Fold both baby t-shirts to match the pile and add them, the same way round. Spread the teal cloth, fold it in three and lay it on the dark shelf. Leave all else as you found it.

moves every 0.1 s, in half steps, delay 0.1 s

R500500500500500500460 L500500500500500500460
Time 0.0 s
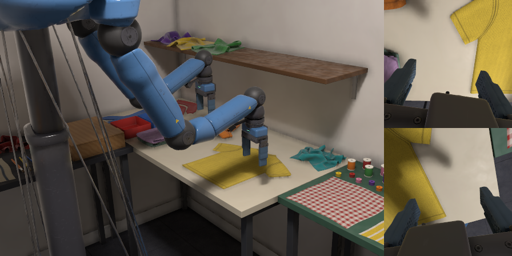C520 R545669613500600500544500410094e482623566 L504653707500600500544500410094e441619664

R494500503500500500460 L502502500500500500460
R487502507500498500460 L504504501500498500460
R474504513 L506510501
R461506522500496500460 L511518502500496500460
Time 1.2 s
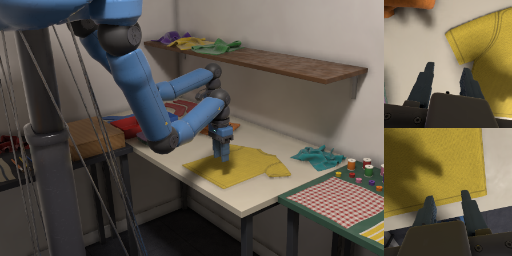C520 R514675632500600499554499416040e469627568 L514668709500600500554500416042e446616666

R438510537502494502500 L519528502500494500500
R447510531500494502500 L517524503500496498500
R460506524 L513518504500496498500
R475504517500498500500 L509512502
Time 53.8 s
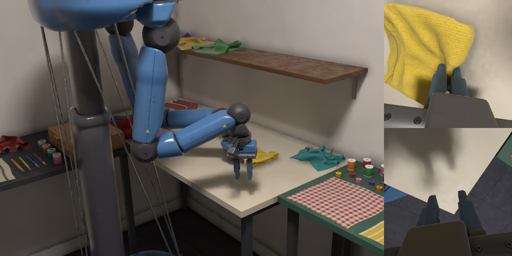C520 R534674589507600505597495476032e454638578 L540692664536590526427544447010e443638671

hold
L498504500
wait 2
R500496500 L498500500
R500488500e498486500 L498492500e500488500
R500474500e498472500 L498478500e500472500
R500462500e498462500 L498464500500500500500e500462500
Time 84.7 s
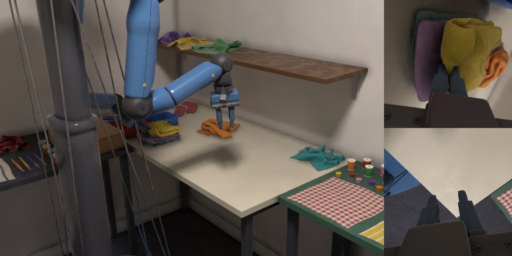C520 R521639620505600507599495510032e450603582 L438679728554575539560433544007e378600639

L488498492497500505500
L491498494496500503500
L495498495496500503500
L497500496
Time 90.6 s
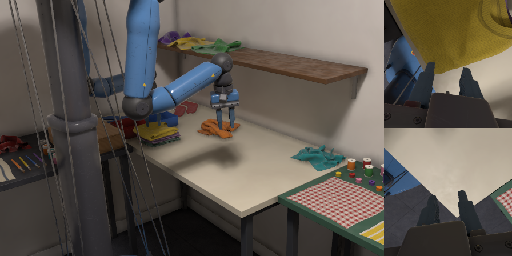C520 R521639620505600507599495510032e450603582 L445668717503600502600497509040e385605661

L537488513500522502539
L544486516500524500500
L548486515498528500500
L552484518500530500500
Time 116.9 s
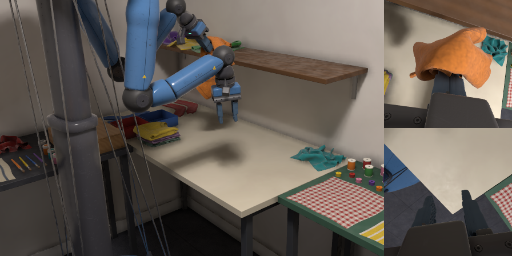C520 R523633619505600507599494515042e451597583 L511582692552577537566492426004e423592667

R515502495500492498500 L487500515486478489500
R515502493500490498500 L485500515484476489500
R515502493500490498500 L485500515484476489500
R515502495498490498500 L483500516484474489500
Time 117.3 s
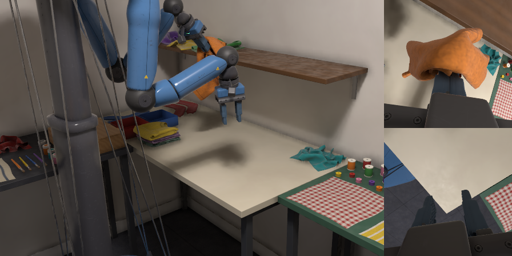C520 R526634618505600507598494521042e453598584 L508582695552577537575480437004e421593668

R517502495498488498500 L483502518483472487500
R519502492500488498500 L483502520481472487500
R519502492500488498500 L483500520481472487500
R519502492498488498500 L481500520481470487500
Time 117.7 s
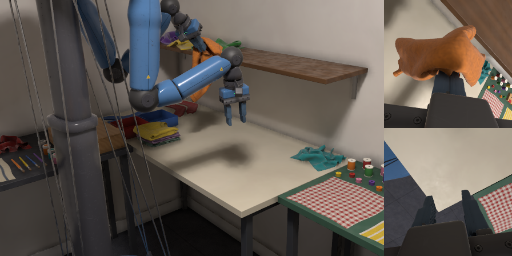C520 R530634616505600506595493530042e455598586 L504582699551577537584464460004e418594669

R519502492498488498500 L481502518481470487500
R519502492500488498500 L481502518481470487500
R519502494500488498500 L483500518481472485500
R519502494498488498500 L483500520481472485500
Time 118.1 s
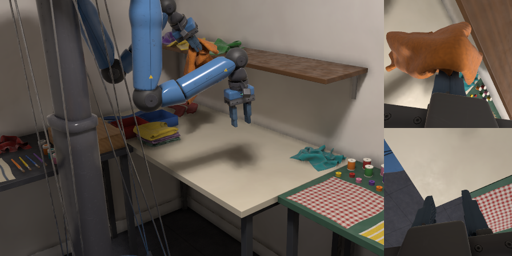C520 R535635615506600506592492539042e458598587 L500583703550578538586451486004e416595670

R517502493498488498500 L483500520481472487500
R517502493500490498500 L483502518484474489500
R517500495500490498500 L485502515484476489500
R515500495500490500500 L487500515486476489500
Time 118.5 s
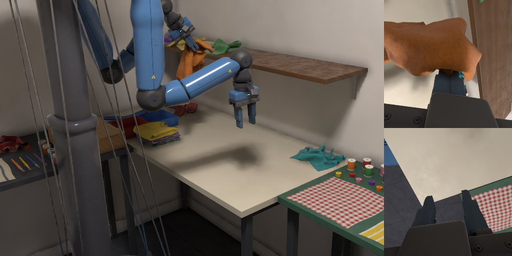C520 R539636613507600505588492547042e461599589 L496583707550578537581442512004e414595672

R513502493498490500500 L487500515486478491500
R511502494498492498500 L486500513486480491500
R511502496500492498500 L488500511488482492500
R512500498500494498500 L490500510491484494500
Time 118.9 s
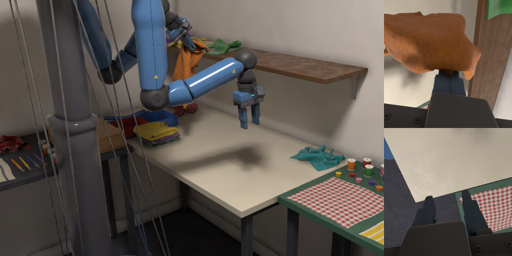C520 R542636612507600505584492554042e463599589 L493583711550578536572439532004e412596672

R509500496500496500500 L492500510491486494500
R506502497500496500500 L493500507493488495500
R504500499 L496500503495492497500
R502500500500498500500 L498500500498496498500
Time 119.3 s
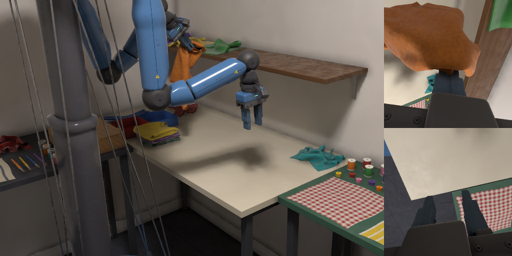C520 R544636611507600505582491557042e465599590 L492584713550579536565438544004e411596673

L498500500
hold
hold
hold
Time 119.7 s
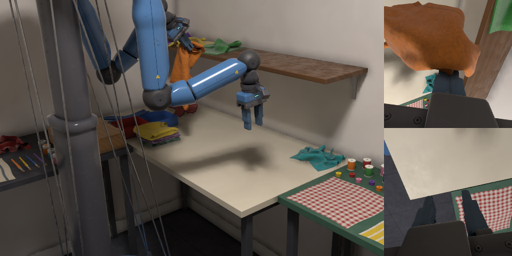C520 R544636611507600505581491558042e465599590 L491584713550579536564438546004e411596673

hold
hold
hold
R500506500e500508500 L500506500e500508500
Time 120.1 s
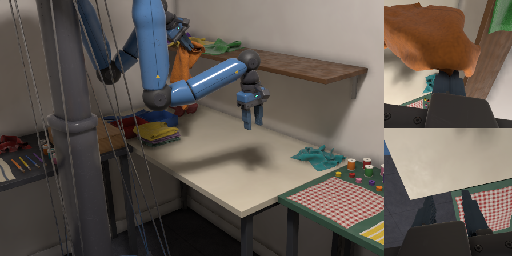C520 R544636611507600505581491558042e465599590 L491584713550579536564438545004e411596673

R500520500e500520500 L500520500e500520500
R500534500e498534500 L500534500e498534500
R500544500e498540498 L500544500e496542499
R500550500e496542499 L500550500e491544498
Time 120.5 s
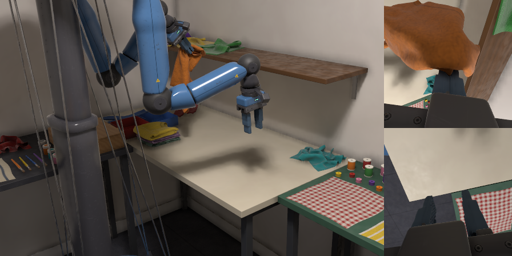C520 R544641611507600505581491558042e465603590 L491588713550579536564438545004e410600673

R500546500e498540498 L500546500e496542499
R500538498e498540500 L500538500e500540500
R500536498e500540500 L498536500e502538502
R500540500e500540500 L498538500e500540500
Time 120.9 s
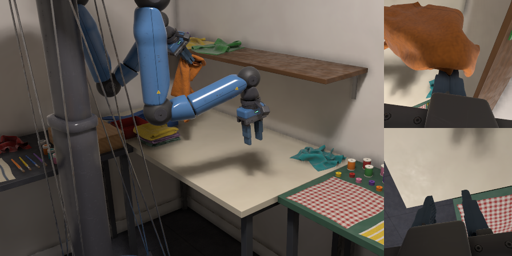C520 R544651611507600505581491558042e465612590 L491599713550579536564438545004e409609672

R500540500e498540500 L500540500e500540500
R500538500e500540500 L500538500e500540500
R500538500e500540500 L500538500e500540500
R500536500e500540500 L500536500e502540502
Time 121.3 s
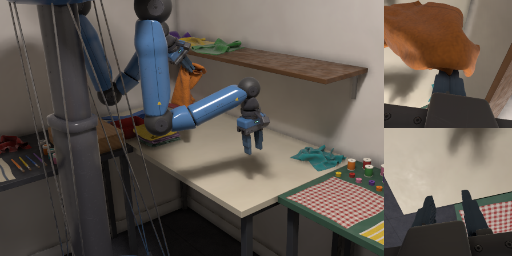C520 R544660611507600505581491558042e465621590 L491608713550579536564438545004e409618672

R498528500e502540500 L500526500e509538504
R500512500e502526500 L500512500e509524504
R500502500
hold
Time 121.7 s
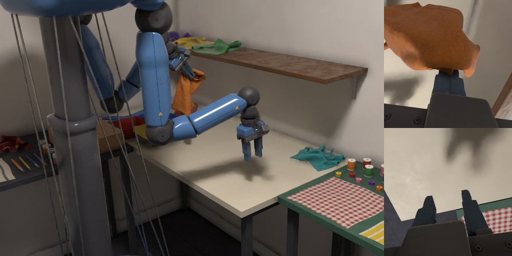C520 R544666611507600505581491558042e465629590 L491614713550579536564438545004e411626673

hold
hold
R500500500
hold
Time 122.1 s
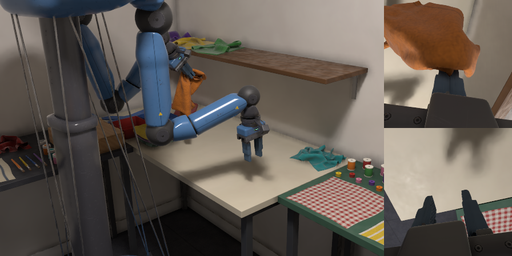C520 R544666611507600505581491558042e465629590 L491613713550579536564438545004e411626673

hold
hold
hold
hold
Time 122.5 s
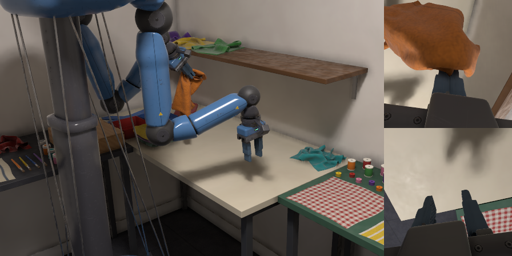C520 R544666611507600505581491558042e465629590 L491614713550579536564438545004e411626673

hold
hold
hold
hold
hold
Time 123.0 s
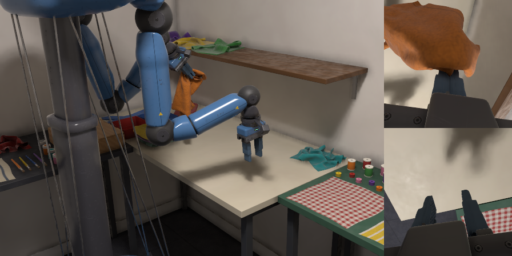C520 R544666611507600505581491558042e465629590 L491614713550579536564438545004e411626673

hold
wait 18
L500506500498500500500
L502516500
L504528499497500505500
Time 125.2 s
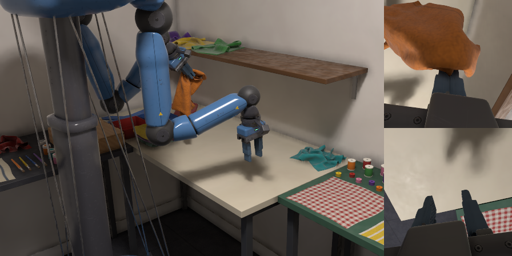C520 R544666611507600505581491558042e465629590 L491614713550579536564439546004e411626673

L504538501495500507500
L506546501493500507500
L508552500493500507500
L510554500493500507500
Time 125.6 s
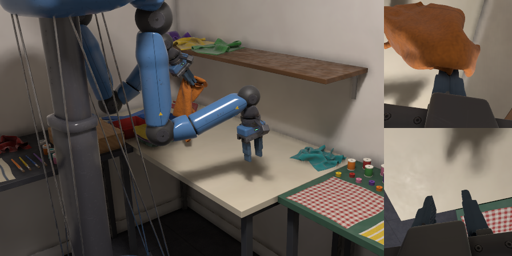C520 R544666611507600505581491558042e465629590 L493622713546582533567443548004e409626672

L510554500492500510500
L510550498492500510500
L511546496493500507500
L514540489495500507500
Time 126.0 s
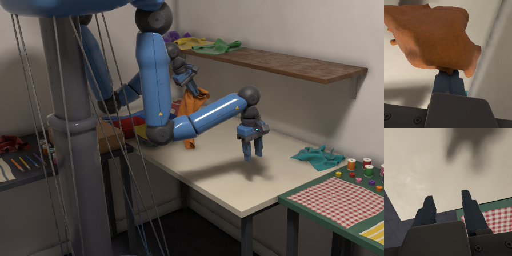C520 R544666611507600505581491558042e465629590 L495635713540587528571451551004e409626672

L519536482495500507500
L529532470495500507500
L537530460495500507500
L540530454493500507500
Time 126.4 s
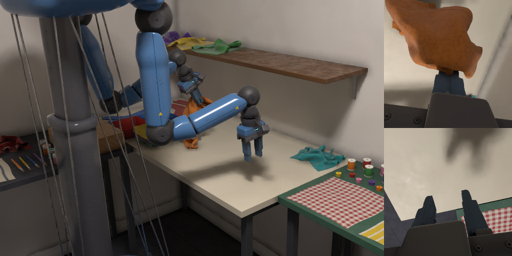C520 R544666611507600505581491558042e465629590 L500643709535590525573457552004e411626672

L541530451493500507500
L541530451495500507500
L538532454493500507500
L536536456491500506500
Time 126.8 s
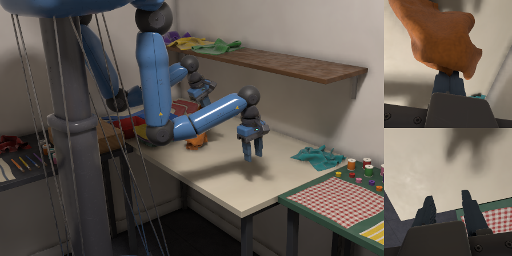C520 R544666611507600505581491558042e465629590 L508649700530593522575463554004e418624671

L535538459491500504500
L533540459491500504500
L533540459491500504500
L531540461491500504500
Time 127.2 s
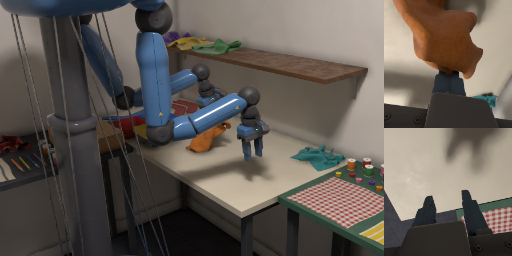C520 R544666611507600505581491558042e465629590 L517659689525596515577471556004e425621670

L531542461491502504500
L529540462491502504500
L527540462491500504500
L527540462492500502500
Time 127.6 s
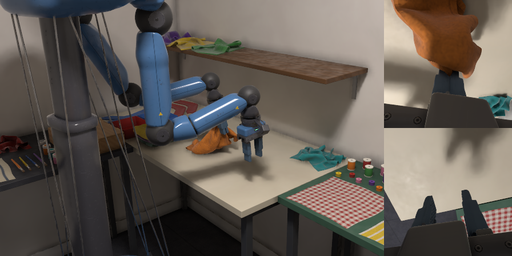C520 R544666611507600505581491558042e465629590 L524669680522597508578477558004e431618669

L529540462492500502500
L529544460492500502500
L528544458492502500500
L527542462492502500500
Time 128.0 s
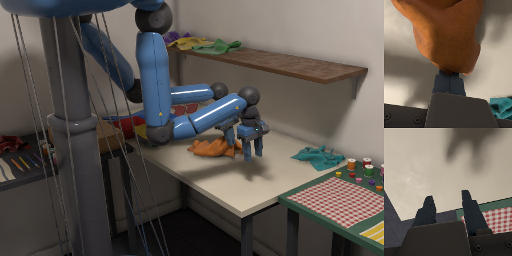C520 R544666611507600505581491558042e465629590 L529677673520598503579482559004e439614667

L524536467492500502500
L516524477494500501500
L509514486
L505508493
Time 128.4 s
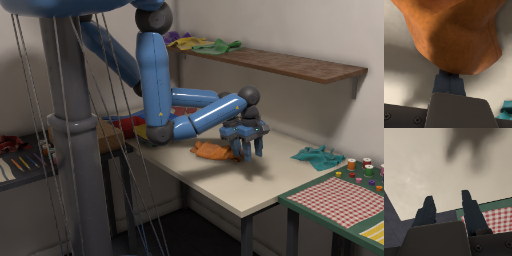C520 R544666611507600505581491558042e465629590 L535687664519598497579486559004e447608665

hold
hold
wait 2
L500498498500500500538
L501498496
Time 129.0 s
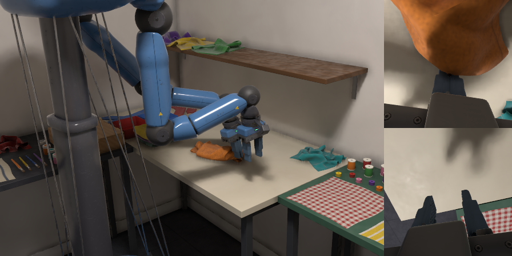C520 R544666611507600505581491558042e465629590 L536688663520598497579486559004e448607665

L503498493
L503496493
L501494494
L499488496500502500500
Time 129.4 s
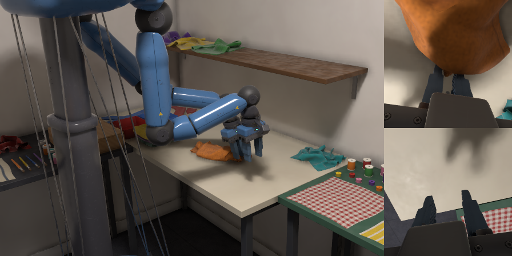C520 R544666611507600505581491558042e465629590 L536687662520598497579486559025e448607664

L496476499500506500500
L496464499500508498500
L496456499500510498500
L496452499502512500500
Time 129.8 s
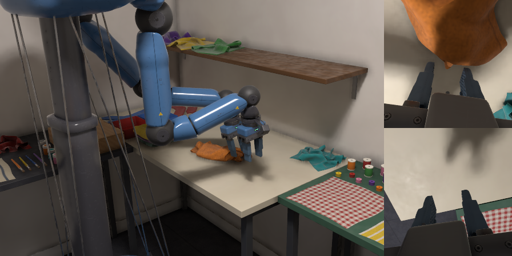C520 R544666611507600505581491558042e465629590 L536682661520598496581485556042e446609664

L498456498502514500500
L498464498502516500500
L494476499502516500500
L492484502502518500500
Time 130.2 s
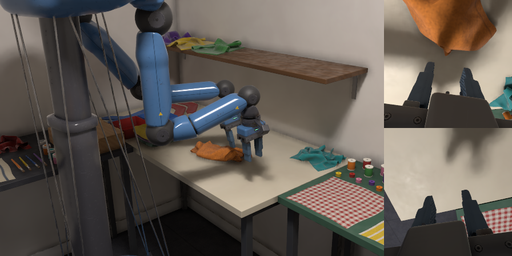C520 R544666611507600505581491558042e465629590 L535672661520598495587484547042e443611665

L489490506504520501500
L485490509504522501500
L482492512504524501500
L479492516504526501500
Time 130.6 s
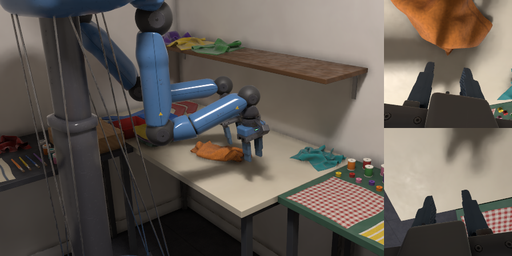C520 R544666611507600505581491558042e465629590 L533670662519598495593483533042e441612665

L476492521505528503500
L472492524507530503500
L468494525507532503500
L467494527507534503500
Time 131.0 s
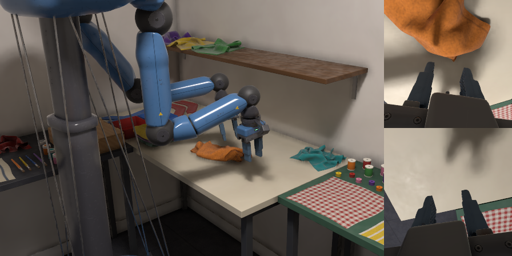C520 R544666611507600505581491558042e465629590 L528668666517598495598484514042e438615667

L465492531507534503500
L463494532507534503500
L463494532507536503500
L464494534507536503500
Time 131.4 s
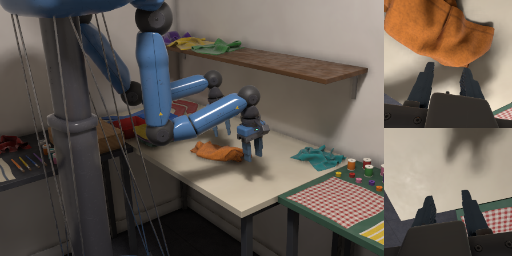C520 R544666611507600505581491558042e465629590 L520666673514599496598485484042e432618669

L464496534505534503500
L464496534505534503500
L464496534506534501500
L464496534506532501500
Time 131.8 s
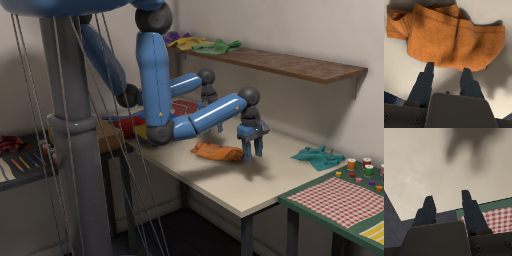C520 R544666611507600505581491558042e465629590 L512665681511599496590488457042e427620671

L465498531507530503500
L467496529507530503500
L469498528505528503500
L472498526504524501500
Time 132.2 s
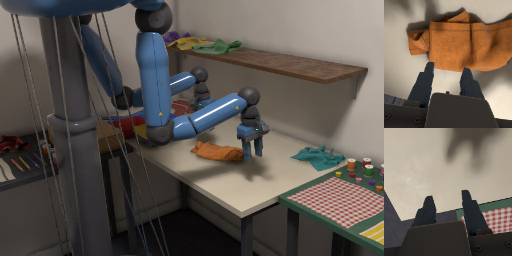C520 R544666611507600505581491558042e465629590 L504665688510600499576492436042e422622672

L476498523504522501500
L478498521504520501500
L481498518502516502500
L484498513502512502500
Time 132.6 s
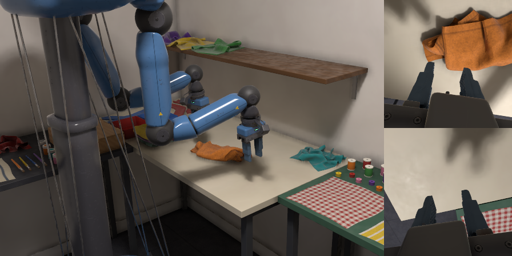C520 R544666611507600505581491558042e465629590 L498664693509600500564494423042e418624673

L489500508502508502500
L495500505
L498498502500502500500
hold
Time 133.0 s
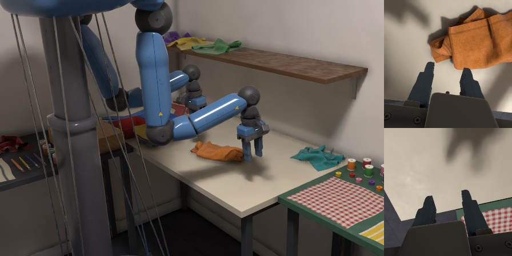C520 R544666611507600505581491558042e465629590 L496664696508600501559496419042e417624673

L498500500
hold
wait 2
R499502506 L500502500
R497506515 L498506502
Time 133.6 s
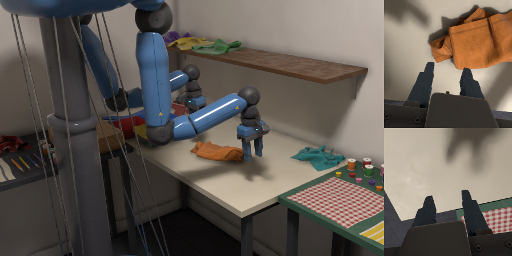C520 R544666611507600505581491558042e465629590 L496664696508600501558496419042e416624673

R495510525498500500500 L496510503500500502500
R495514536 L496514503
R495518548498500502500 L495518505500500502500
R493520556 L493524505
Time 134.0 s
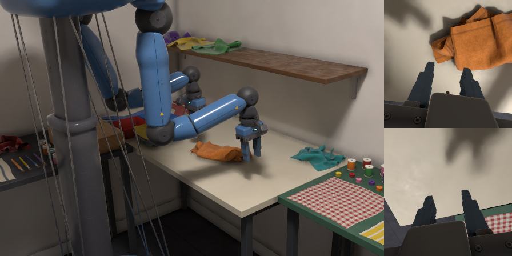C520 R543669617507600504581492558042e466629590 L495666696507600501558496419042e416624673

R490524563498500502500 L493526505498500502500
R489526567498500502500 L491526506499500504500
R489526569498500502500 L493526505
R489526571499500504500 L491528506500500502500
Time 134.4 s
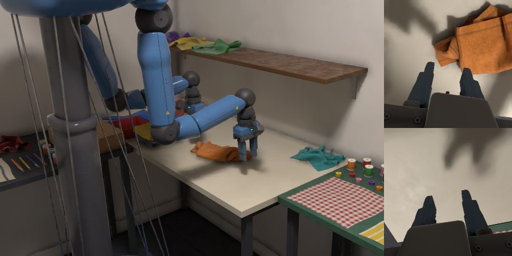C520 R541674631505600503581495558042e469629592 L493672698505600500559497419042e415625673

R489526571 L491528506499500504500
R491526567498500502500 L493528505
R492524563498500502500 L493526505500500502500
R491522559 L491524506500500502500
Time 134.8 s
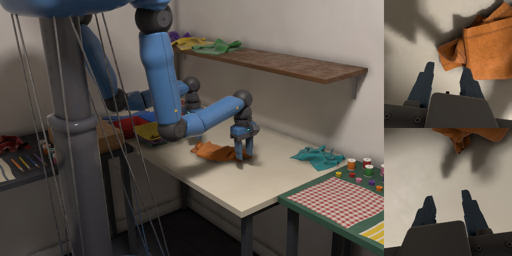C520 R539680646502600501581498558042e475628597 L492678699502600500559498419042e415625674

R491518551500500502500 L493520505
R493514540 L494516503498500502500
R495510527500500502500 L496510501
R497506517 L498506500
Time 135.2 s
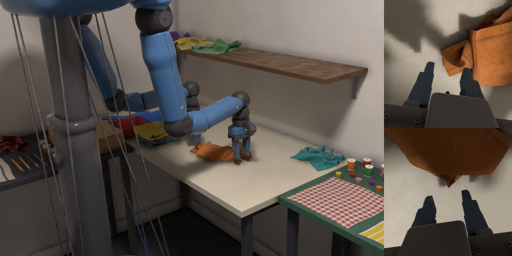C520 R538685658501600500581499558042e480627602 L490683700501600499559499419042e414625674

R500502508
L500500500
hold
hold
hold
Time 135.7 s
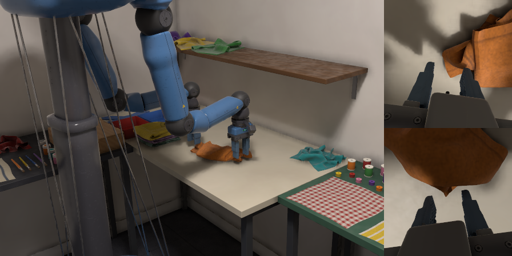C520 R538685660500600500581500558042e481627604 L490684700500600499559499419042e414625674

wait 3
R500500500500500500494 L499502496500494500494
L498506492500486500500
R500502502 L498512488500476500500
R499504504 L499518486500470500500
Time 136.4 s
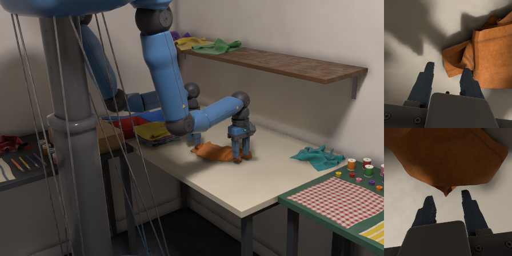C520 R538686660500600500581500558036e481627604 L490685700500600499563499422041e414625674

R499504504 L499520486500470500500
R499504504 L499518486500472500500
R497506507 L500516490500480500500
R497506507 L501514496500488500500
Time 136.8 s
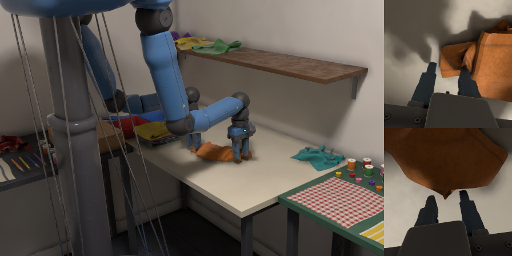C520 R537686661500600500581500558036e481627604 L490689696500600500579499438036e413625673

R499504504 L502512498500492500500
R499504504 L500512500
R499506504 L500512500500498500500
R498504502 L500510500500498500500
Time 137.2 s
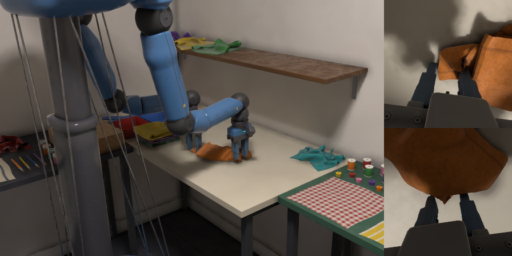C520 R537688662500600500581500558036e481626605 L490692696500600500583500444036e414625673

R498502502 L500508500500498500500
R498502502 L498508500
hold
hold
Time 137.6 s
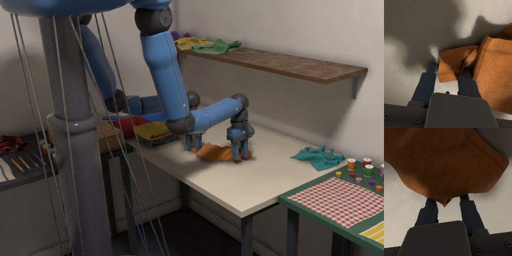C520 R537688663500600500581500558036e481626605 L490693696501600500583499445036e414625673

hold
hold
R500500500500500500483 L505508495500500502483
L511508492
L507508493
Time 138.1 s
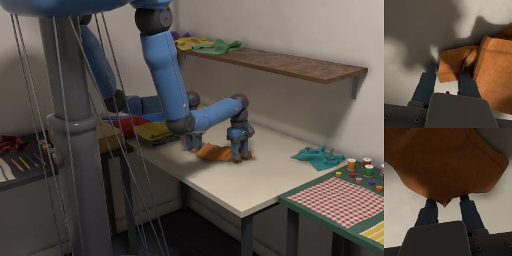C520 R537689663500600500581500558036e481626605 L491693695501600500583499445035e414625673

hold
hold
hold
hold
